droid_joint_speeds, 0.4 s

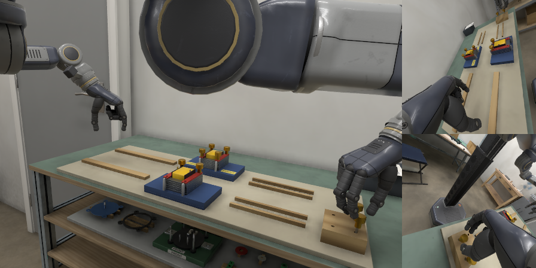R joints 67 86 -99 65 120 -107 -131, 386 -403 91, -2 3 -100, -64 77 4, 30, tips 15 24 125, 23 69 125, 6 69 125, -10 40 66, -21 39 60. L joints 83 85 -87 102 106 -62 -36, 436 298 146, 0 0 -100, -64 77 0, 46, tips 15 -5 125, 15 -88 126, 7 -43 74, -10 -40 66, -22 -39 60. Torso joints 562. Base. Camera -157 -336 329, 86 45 -23, 47 -88 4

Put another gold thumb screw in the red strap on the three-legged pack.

[-0.01, -0.04, -0.01, -0.02, -0.04, 0.02, -0.02, 0.69, 0.000, 0.000, 0.000, 0.000, 0.000, 0.000, 0.000, 0.000, 0.000, 0.000, 0.000, 0.000, 0.000, 0.000, 0.000, 0.00, 0.00, 0.00, 0.00, 0.00, 0.00, 0.00, 0.53, 0.000, 0.000, 0.000, 0.000, 0.000, 0.000, 0.000, 0.000, 0.000, 0.000, 0.000, 0.000, 0.000, 0.000, 0.000, -0.001, 0.000, 0.000, 0.000]
